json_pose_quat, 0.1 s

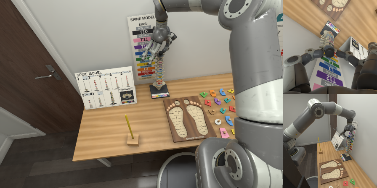R 322 -626 373, 0 0 -100, 69 73 0, 36, tips 0 -31 157, 30 118 162, 0 28 160, -30 120 161. Base. Camera 310 97 858, 14 -62 -77, -99 -13 -8
{"arm": {"position": [0.322, -0.626, 0.373], "rotation": [0.001, -0.371, -0.929, 0.001], "gripper": 0.036, "thumb": [0.000, -0.031, 0.157], "index": [0.030, 0.118, 0.162], "middle": [0.000, 0.028, 0.160], "ring": [-0.030, 0.120, 0.161]}, "base": [0.000, 0.000, 0.000]}

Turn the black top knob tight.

{"arm": {"position": [0.321, -0.627, 0.373], "rotation": [0.001, -0.174, -0.985, 0.001], "thumb": [0.000, -0.031, 0.158], "index": [0.030, 0.123, 0.158], "ring": [-0.030, 0.123, 0.157]}}
